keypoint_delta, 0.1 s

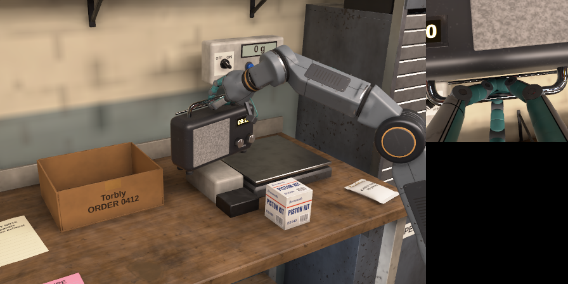R 4 361 1228, -61 53 59, -79 -49 -38, 0, tips 0 -6 147, 6 2 145, -4 3 146. Camera 676, 0 37 93, 100 -1 0

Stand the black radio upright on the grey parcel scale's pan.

R540498544532514516484485498t500525483i473487478m526484476
